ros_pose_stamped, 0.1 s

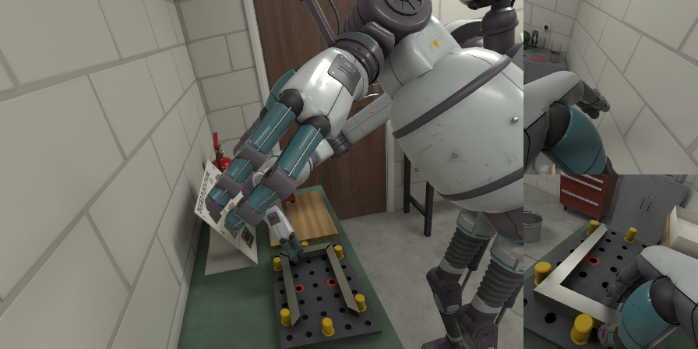R 641 19 913, -27 0 -96, -7 100 2, 19, tips 21 40 152, 33 79 154, 10 78 154. L 708 501 1461, 81 -5 -59, -9 -99 -5, 119, tips 21 14 152, 30 -130 154, 6 -130 154. Base. Camera 676 799 1596, 3 -90 -44, -98 7 -19
right_pose: {position: {x: 0.6411, y: 0.0186, z: 0.9132}, orientation: {x: 0.034, y: -0.990, z: -0.004, w: 0.135}}
right_gripper: {position: 0.0186}
right_thumb: {thumb_x: 0.0213, thumb_y: 0.0395, thumb_z: 0.1524}
right_index: {index_x: 0.0334, index_y: 0.0794, index_z: 0.1538}
right_middle: {middle_x: 0.0096, middle_y: 0.0776, middle_z: 0.1542}
left_pose: {position: {x: 0.7083, y: 0.5011, z: 1.4615}, orientation: {x: -0.889, y: 0.054, z: -0.455, w: 0.002}}
left_gripper: {position: 0.1190}
left_thumb: {thumb_x: 0.0214, thumb_y: 0.0135, thumb_z: 0.1519}
left_index: {index_x: 0.0299, index_y: -0.1296, index_z: 0.1536}
left_middle: {middle_x: 0.0058, middle_y: -0.1301, middle_z: 0.1545}
base: {forward: 0.0000, left: 0.0000, turn_left: 0.000}

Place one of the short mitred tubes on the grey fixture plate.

right_pose: {position: {x: 0.6411, y: 0.0185, z: 0.9093}, orientation: {x: 0.034, y: -0.990, z: -0.004, w: 0.135}}
right_gripper: {position: 0.0040}
right_thumb: {thumb_x: 0.0240, thumb_y: 0.0726, thumb_z: 0.1384}
right_index: {index_x: 0.0318, index_y: 0.0649, index_z: 0.1493}
right_middle: {middle_x: 0.0073, middle_y: 0.0577, middle_z: 0.1446}
left_pose: {position: {x: 0.7081, y: 0.5011, z: 1.4614}, orientation: {x: -0.889, y: 0.054, z: -0.455, w: 0.002}}
left_thumb: {thumb_x: 0.0213, thumb_y: 0.0135, thumb_z: 0.1519}
